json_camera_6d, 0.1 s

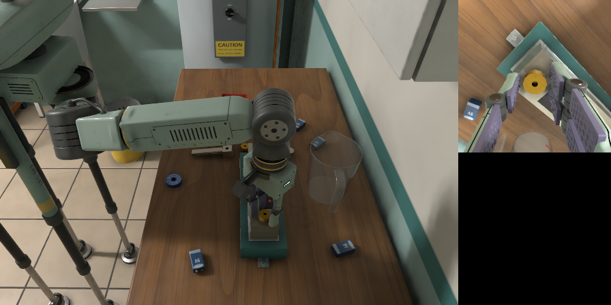R 74 123 721, 2 73 68, -69 -49 54, 33. Base. Camera 702, -2 -73 -68
{"arm": {"position": [0.074, 0.123, 0.721], "rotation": [-0.728, 0.476, -0.494, -0.686, -0.488, 0.540], "gripper": 0.033}, "base": [0.000, 0.000, 0.000]}

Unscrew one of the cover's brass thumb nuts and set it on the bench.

{"arm": {"position": [0.075, 0.122, 0.721], "rotation": [-0.765, 0.448, -0.462, -0.644, -0.514, 0.567], "gripper": 0.021}, "base": [0.000, 0.000, 0.000]}
